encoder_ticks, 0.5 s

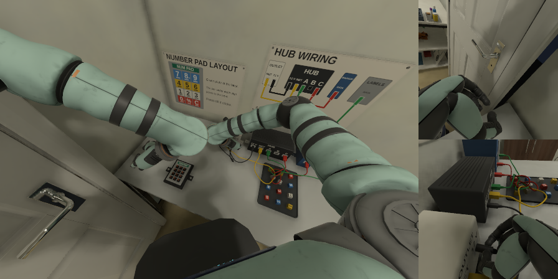R joints 79 38 -106 82 100 -105 -100, 506 -273 41, 59 -32 -74, -71 -63 -30, 1, tips 12 29 89, 15 48 93, 5 38 52. L joints 120 24 -105 115 147 -128 -51, 380 105 277, 76 36 -54, 59 -72 36, 5, tips 14 -27 90, 15 -52 92, 5 -36 62. Torso joints 297. Base. Head -15 47. Camera 107 -21 621, 61 -18 -78, -26 -97 2
2947,2480,842,2979,3189,851,910,1,12,29,89,15,48,93,5,38,52,3416,2325,851,3353,3721,591,1465,5,14,-27,90,15,-52,92,5,-36,62,297,0,0,2048,1878,2581

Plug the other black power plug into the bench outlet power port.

2944,2481,843,2974,3185,853,905,9,12,25,89,15,53,93,5,38,53,3416,2326,851,3354,3722,591,1465,5,14,-26,90,15,-53,92,5,-36,62,297,0,0,2048,1878,2581
